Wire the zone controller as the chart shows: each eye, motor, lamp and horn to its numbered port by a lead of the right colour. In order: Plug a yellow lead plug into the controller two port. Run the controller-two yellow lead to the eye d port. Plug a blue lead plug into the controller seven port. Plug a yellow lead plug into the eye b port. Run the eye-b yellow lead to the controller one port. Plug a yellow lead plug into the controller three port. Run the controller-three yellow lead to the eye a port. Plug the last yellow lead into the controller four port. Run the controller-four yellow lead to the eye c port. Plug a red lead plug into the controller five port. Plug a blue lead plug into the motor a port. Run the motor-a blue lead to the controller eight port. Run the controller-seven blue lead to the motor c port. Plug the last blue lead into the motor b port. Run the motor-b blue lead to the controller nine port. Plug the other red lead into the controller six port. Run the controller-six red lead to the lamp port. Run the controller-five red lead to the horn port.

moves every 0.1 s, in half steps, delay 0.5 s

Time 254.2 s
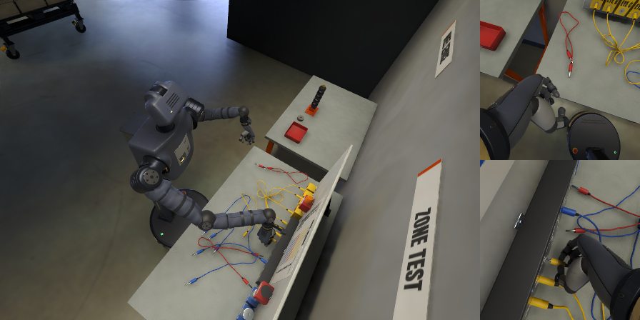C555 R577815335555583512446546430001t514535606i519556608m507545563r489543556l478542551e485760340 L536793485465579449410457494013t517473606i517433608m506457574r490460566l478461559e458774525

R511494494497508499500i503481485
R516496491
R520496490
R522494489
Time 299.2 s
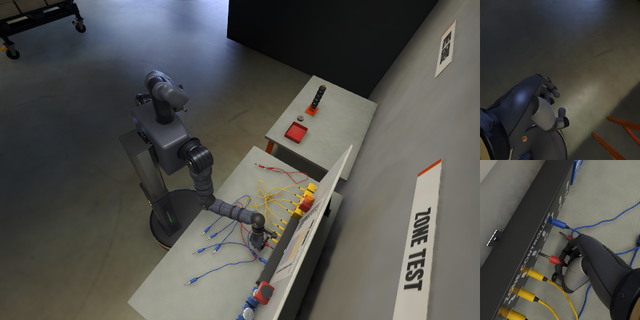C555 R567815330557580517456548424003t519534606i518558607m507545562r490543555l478542550e484792377 L427793553561579498554457427014t517473607i517433608m506456574r490460566l479461559e372790481

hold
R503500497499502499500t501515492i504485490m500500501
R507498495499504499500t501516491i504484489
R512498492499504499500t501518491i504482489
R517498491
R521498489
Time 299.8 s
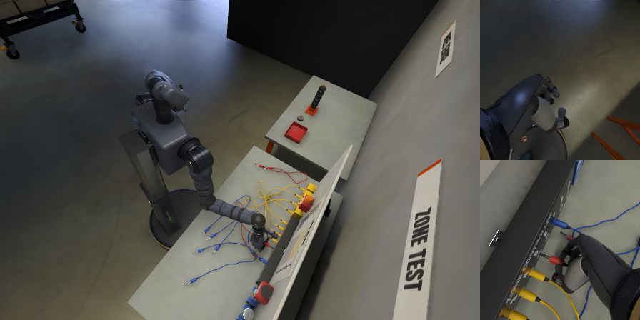C555 R567815329557580517456548424003t519534606i518558607m507545562r490543555l478542550e484792377 L427793553561579498554457427014t517473607i517433608m506456574r490460566l479461559e372790481

R524496489t502517491i504482488
R524498489
R526496489
R528496487
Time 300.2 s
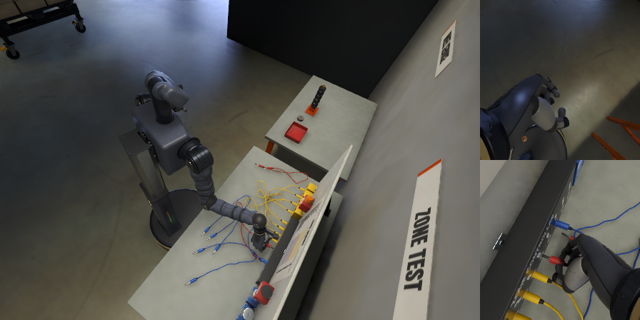C555 R569815328558580515454547425002t518534606i518558608m507545563r490543555l478542550e485792377 L427793553561579498554457427014t517473607i517433608m506456574r490460566l479461559e372790481

R525496487
R518496492
hold
hold
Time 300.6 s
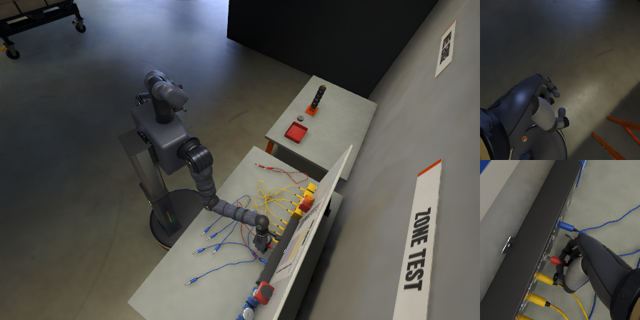C555 R572815327558580515454547425002t516535606i518559608m507545563r490543555l478542550e489791376 L427793553561579498553457427014t517473607i517433608m506456574r490460566l479461559e372790481

hold
R503498500
R493498502
R493498502
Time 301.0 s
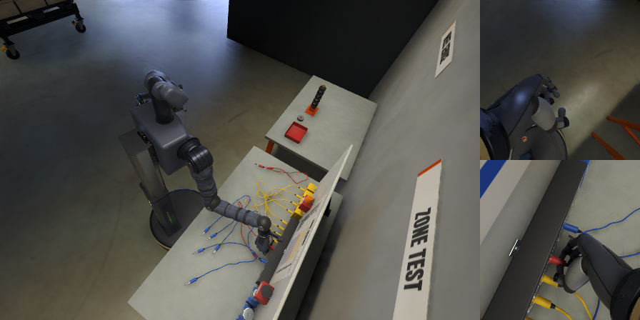C555 R574815326558580515453547425002t516535606i518559608m507545563r490543555l478542550e491791375 L427793553561579498553457427014t517473607i517433608m506456574r490460566l479461559e372790481

Rt502517490i504482489
hold
hold
E498500
E481500
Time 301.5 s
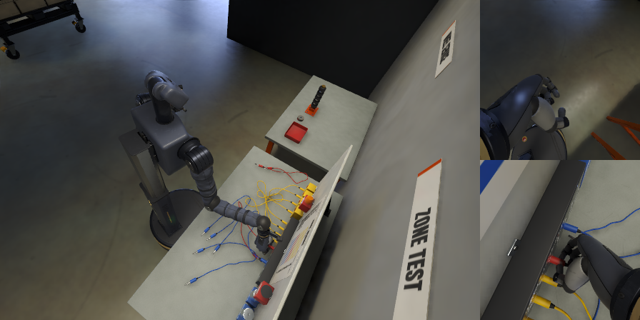C555 R573815326559580514454547425002t517534606i518559608m507545563r490543555l478542550e490791376 L427793553561579498554457427014t517473607i517433608m506456574r490460566l479461559e372790481

E452500
E421500
E404500
E408500
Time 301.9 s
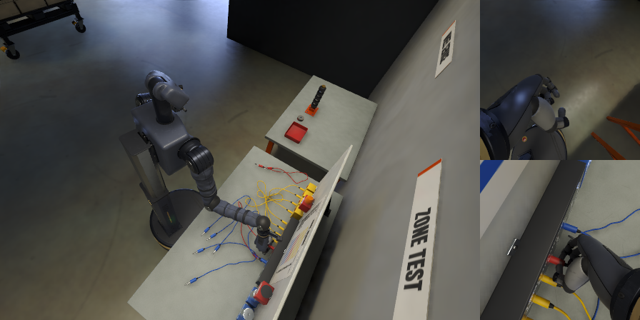C555 R573815326558580515454547425002t518534606i518559608m507545563r490543555l478542550e490791376 L427793553561579498554457427014t517473607i517433608m506456574r490460566l479461559e372790481

E433500
hold
hold
hold
